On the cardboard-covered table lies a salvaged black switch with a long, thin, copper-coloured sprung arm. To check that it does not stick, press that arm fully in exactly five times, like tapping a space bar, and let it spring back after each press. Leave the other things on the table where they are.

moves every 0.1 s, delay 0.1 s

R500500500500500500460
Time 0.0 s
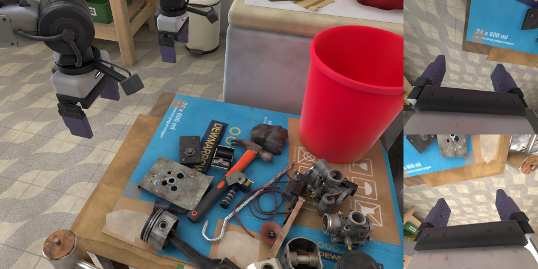C546 R450603357500600500472500404094e373542335 L481621441500600501472500404094e486579522

R508503498500501500460 L498497500
R519507495500503500460 L496492501
R533513491500504500500 L494486502
R544518489500506500460 L492481503
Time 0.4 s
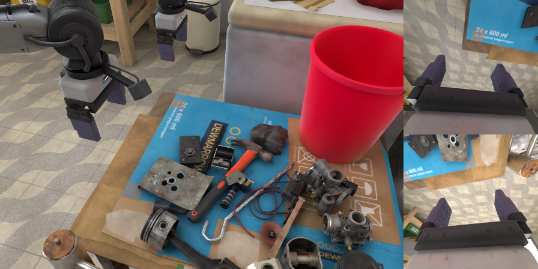C546 R455605356500600500470500405085e375545336 L480619441500600500472500404094e486579522

R549521488500507500460 L490479503
R550522487500507500460 L490478503
R549524486500506500460 L490478503e506496498
R548525487499506499460 L490478503e513491497
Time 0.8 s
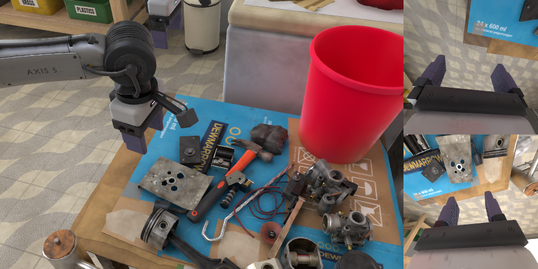C546 R474614351499600500461500408049e391559342 L476611442500600500472500404094e486579522

R548526487499507499460 L490478503e517488496
R547527488500507499464 L490478503e518487494
R547528487500507500500 L489478503e518487493
R546529487499507500500 L489478503e517486493
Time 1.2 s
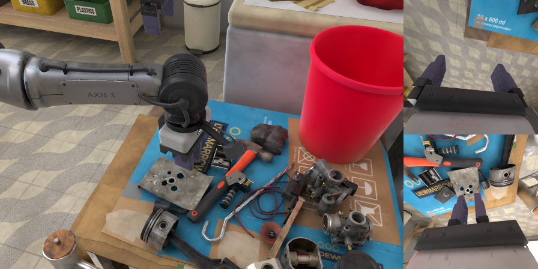C546 R494625346500600501453501412013e411567349 L472601444500600500472500404094e492575520

R541526489499506499500 L490481503e515487493
R532523491499505499500 L493485502e512489494
R519516494499504499500 L495491501e507493496
R508507496
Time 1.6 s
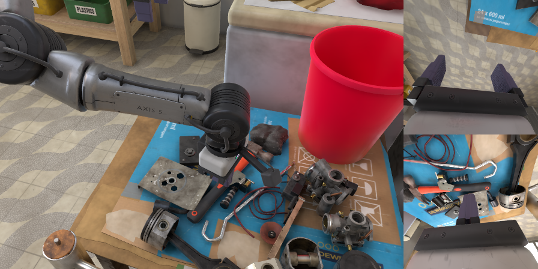C546 R510635342500600500446500416000e430569357 L468594445500600500472500404094e498570517

R500502498
R498501499500500500500
hold
hold
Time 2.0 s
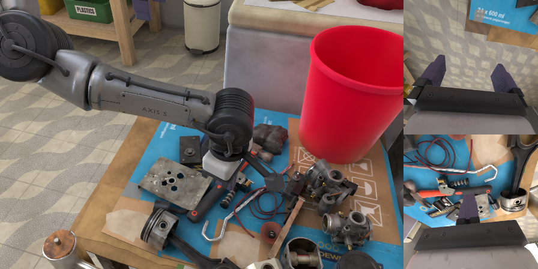C546 R510636341500600500445500417000e433569358 L468594445500600501472500404094e499569517

B505500500
R500500500 B517500500
B533500500
B547500500
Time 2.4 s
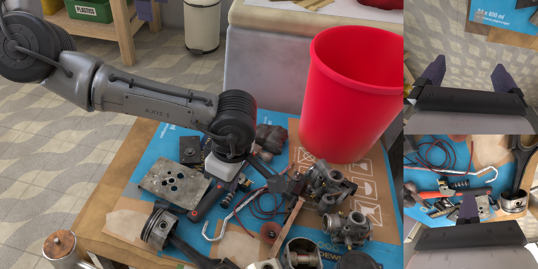C546 R513637340500600500445500417000e435569357 L470594444499600501472501404094e501569516

B556500500
B559500500
B555500500
B546500500
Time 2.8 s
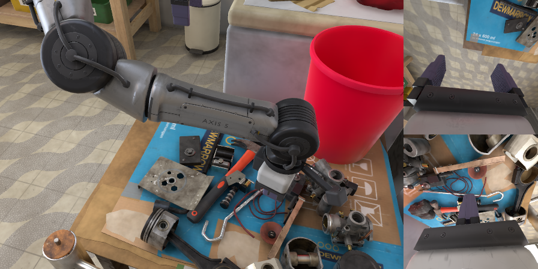C546 R536636333500600500445500417000e456569351 L494594437500600501472501404094e522569510

B533500500
B516500500
hold
L495501502
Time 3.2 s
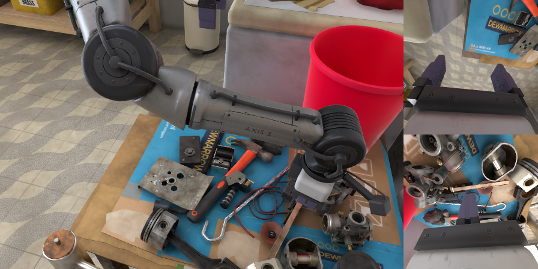C546 R549635330500600500445500417000e470569347 L506594433500600500472501404094e536569506

hold
hold
hold
hold
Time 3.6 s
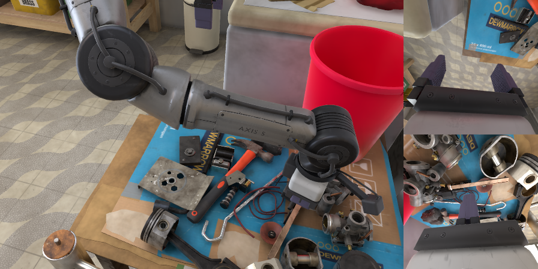C546 R547636330500600500445500417000e469569347 L504594434500600501472501404094e535569506

hold
hold
hold
R500516500
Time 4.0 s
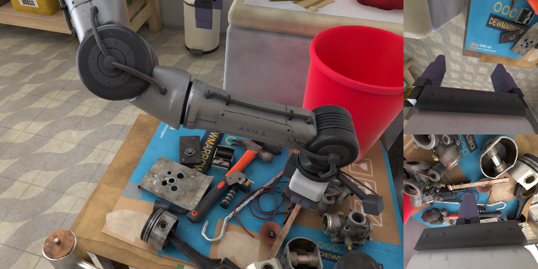C546 R547636330500600500445500417000e469569347 L504594434500600501472501404094e535569506

R498532501
R497541502
R499538502
R499529501
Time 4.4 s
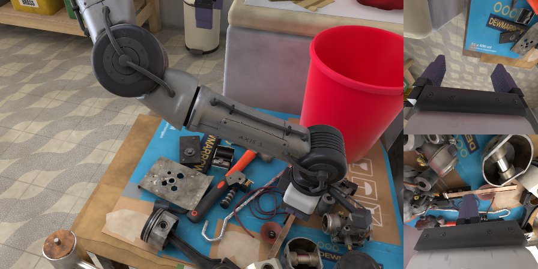C546 R546648331500600500445500417000e473571351 L504594434500600501472501404094e535569506

R498519501
R498511500
R499507500
R500504500
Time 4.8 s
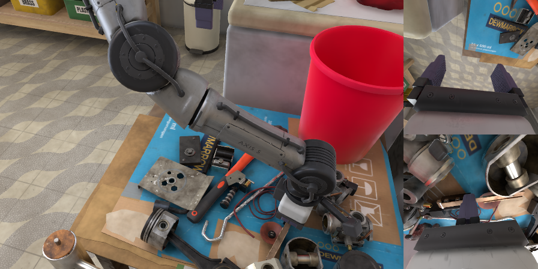C546 R545656331500600500445500417000e478571355 L504594434500600501472501404094e535569506

hold
hold
R500497500
R500491500
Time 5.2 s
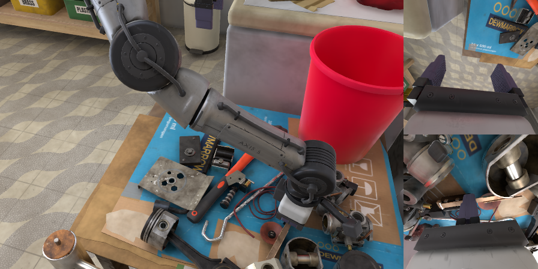C546 R546656331500600500445500416000e478571356 L504594434500600501472500404094e535569506

R501489499
R501493499
R500503500
R499510502
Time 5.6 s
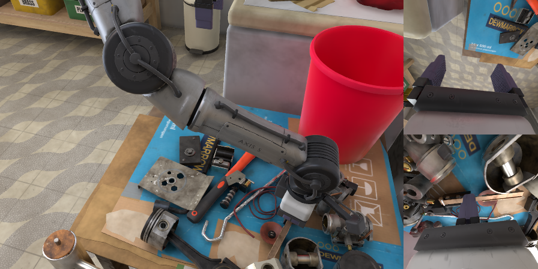C546 R546653331500600500445500417000e476571354 L504594434500600501472500404094e535569506

R499511502
R499506501
R500497499
R501492499
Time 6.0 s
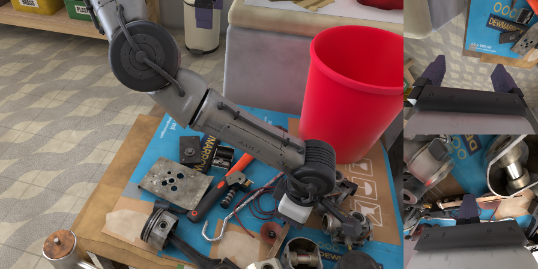C546 R546656331500600500445500416000e478571356 L504594434500600501472500404094e535569506

R501490499
R501493499
R500502500
R499510501
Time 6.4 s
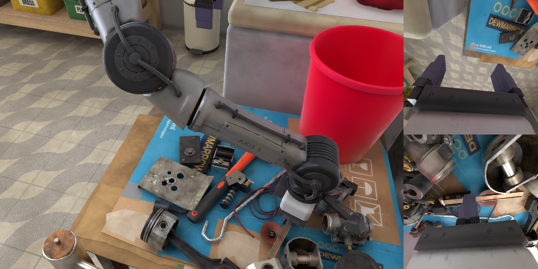C546 R546653331500600500445500417000e476571354 L504594434500600501472500404094e535569506

R498511502
R499506501
R500498500
R501492499
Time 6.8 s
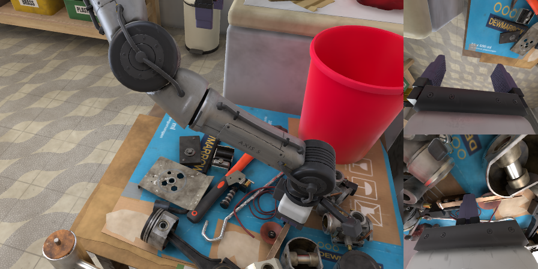C546 R546656331500600500445500417000e478571356 L504594434500600501472501404094e535569506

R501490499
R501493499
R500502500
R499510501
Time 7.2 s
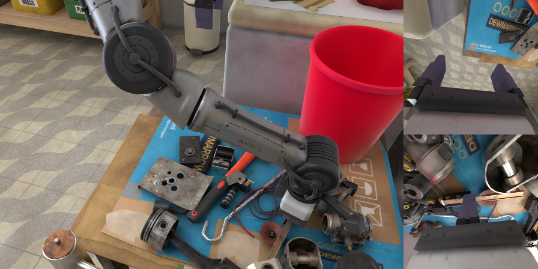C546 R546653331500600500445500417000e476571354 L504594434500600501472500404094e535569506

R499511502
R499506501
R500498500
R501492499
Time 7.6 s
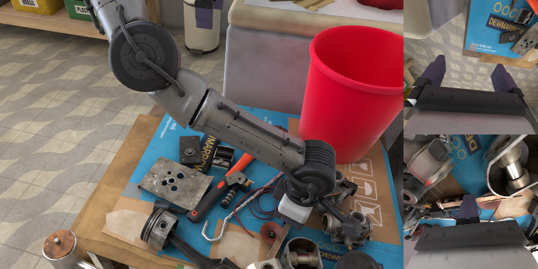C546 R546656331500600500445500417000e478571356 L504594434500600501472501404094e535569506

R501490499
R501493499
R500502500
R499510501
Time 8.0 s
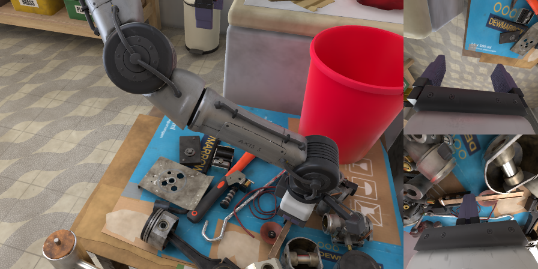C546 R546653331500600500445500417000e476571354 L504594434500600501472500404094e535569506

R499511502
R499506501
R500497500
R501492499
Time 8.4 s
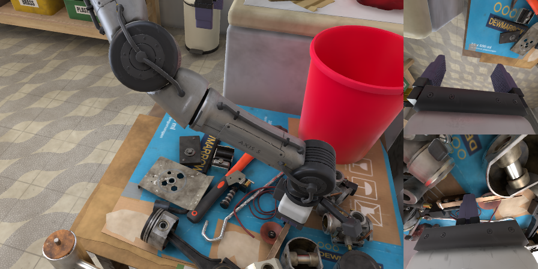C546 R546656331500600500445500417000e478571356 L504594434500600501472501404094e535569506

R501490499
R501492499
hold
hold
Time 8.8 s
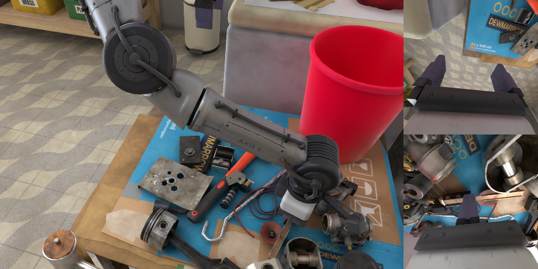C546 R546652331500600500445500417000e476571354 L504594434500600501472500404094e535569506

hold
R500486500500500500540
R499471500500500500540
R495457500500500500540
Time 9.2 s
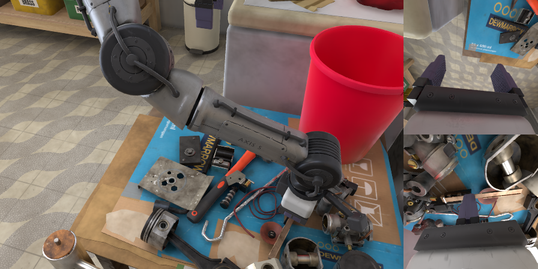C546 R546649331500600500445500417000e475571354 L504594434500600501472501404094e535569506

R489452502500500500540e470494477
R482450505500500500540e466493475
R476452507501500501540
R471458508501500501540
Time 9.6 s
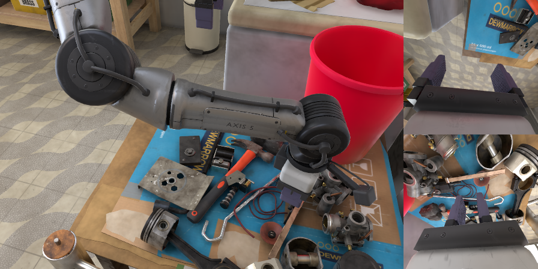C546 R541629332501600499445500416030e463569345 L504594434500600501472500404094e535569507

R470465508500500500540
R473475508500500500540
R479482506501500501540
R489491504501500501533
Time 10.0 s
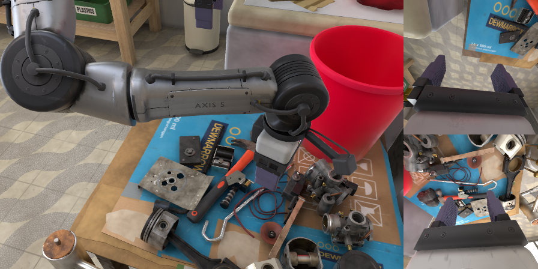C546 R530616335501600499445500416066e449567338 L504594434500600501472500404094e535569506

hold
hold
hold
R499500500
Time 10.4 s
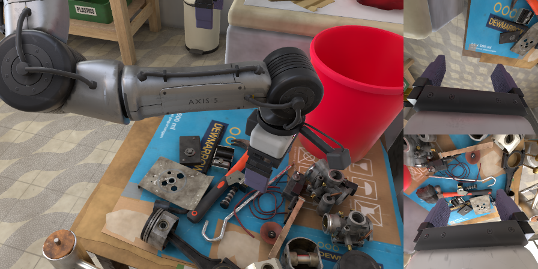C546 R528615336500600500445500416094e446566337 L504594434500600501472501404094e535569506

hold
hold
hold
hold
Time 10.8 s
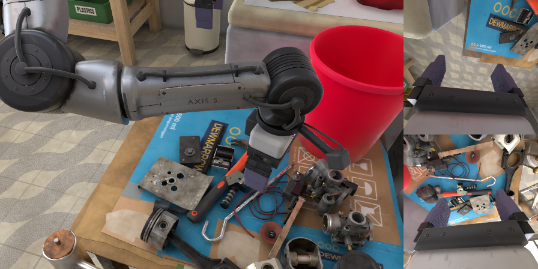C546 R528615336500600500445500416094e446566337 L504594434500600501472501404094e535569506

hold
hold
hold
hold
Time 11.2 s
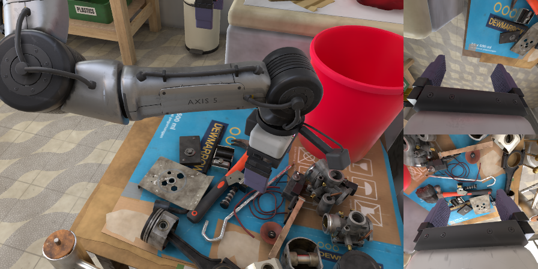C546 R528615336500600500445500416094e446566337 L504594434500600501472501404094e535569506

done
